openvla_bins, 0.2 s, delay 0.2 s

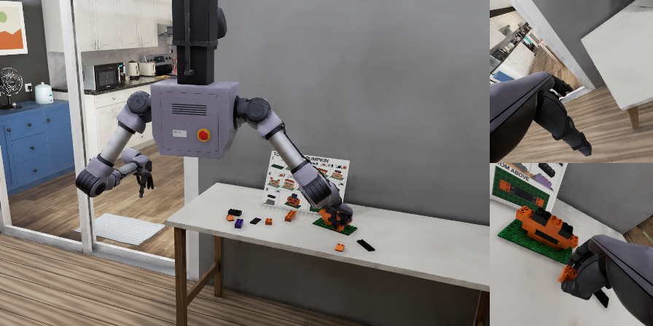R 423 284 2031, -2 95 30, 78 -17 60, 25, tips 15 27 124, 22 67 125, 5 67 125, -12 41 58, -27 39 53. L -474 134 2153, -2 95 30, -18 29 -94, 96, tips 15 12 123, 26 -105 124, 5 -106 125, -16 -106 122, -40 -102 103. Base. Camera 929, 2 -95 -30

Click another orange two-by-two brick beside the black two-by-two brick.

146 109 147 128 114 123 28 128 128 128 128 128 128 128 128 128 128 129 127 128 128 127 128 128 128 128 128 128 255 128 128 128 128 128 128 128 128 128 128 128 128 128 128 128 128 128 128
